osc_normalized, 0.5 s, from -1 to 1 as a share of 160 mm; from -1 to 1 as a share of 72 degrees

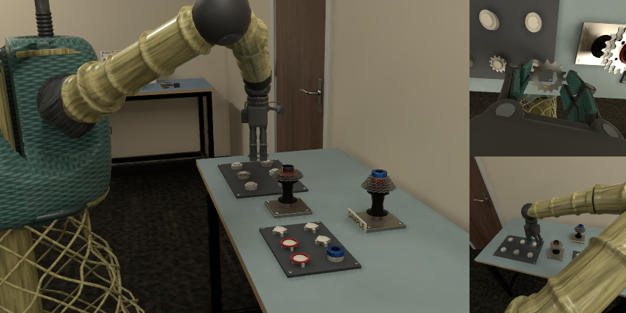R 590 -253 137, 0 2 -100, -46 -89 -2, 63. Base. Camera -95 -1577 564, 40 87 -28, 91 -42 -3

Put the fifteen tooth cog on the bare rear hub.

[0.082, -0.700, 0.107, -0.002, -0.001, 0.149, 0.05, 0.000, 0.000, 0.000]
